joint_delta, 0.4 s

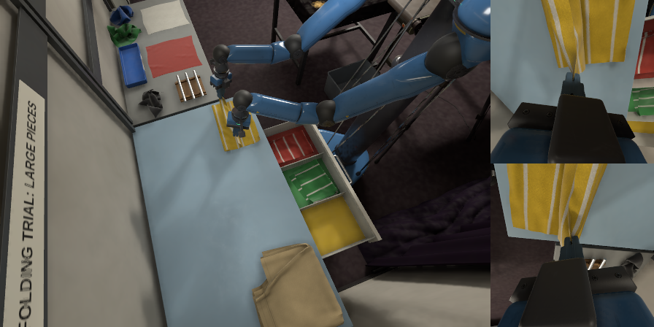R joints 1 37 64 5 -92 -122, 686 -202 915, 17 8 -98, 83 52 19, 3. L joints -18 36 69 -2 -94 -88, 653 36 923, 18 -3 -98, -94 27 -19, 2. Torso joints 709. Base. Camera 691 596 1826, -5 -41 -91, -98 20 -4

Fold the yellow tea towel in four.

R496467500479486439497 L489474482508495450501 B500500500
